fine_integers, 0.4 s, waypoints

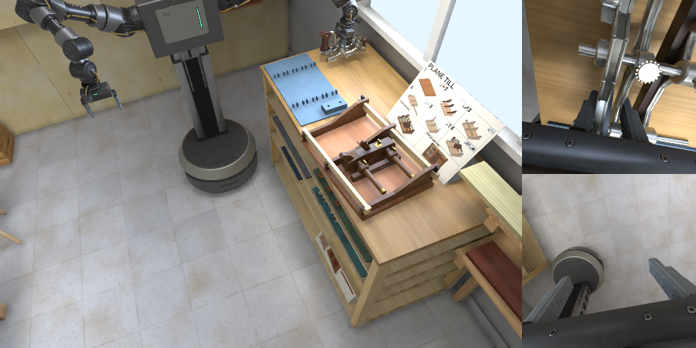R 420 -435 215, 0 0 -100, 0 -100 0, 110. L 265 758 66, 0 -16 -99, 100 1 0, 31. Base. Camera 1771 -100 1216, -60 13 -79, 33 94 -9
41995,-43508,21478,31388,-2,-20,11000,26510,75828,6629,21251,21561,-1725,3061,0,0,0

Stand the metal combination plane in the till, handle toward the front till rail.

41932,-43682,21391,31416,0,-3,11000,27336,63942,17071,20990,21706,-1795,137,-1,-2,3
